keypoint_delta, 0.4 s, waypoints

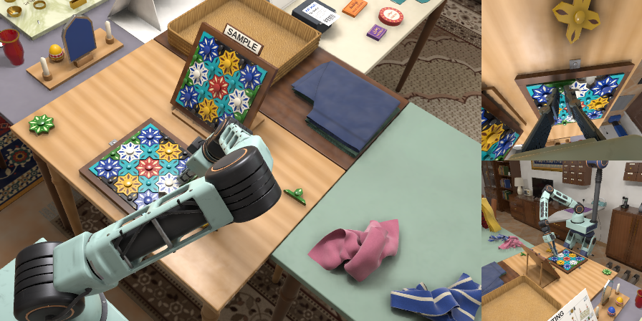R -43 1094 761, -38 90 23, -51 0 -86, 13. Base. Camera 1142, 8 80 60, 100 -9 0

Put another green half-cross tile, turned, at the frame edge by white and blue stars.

R500501500506501509495501491 B500500500
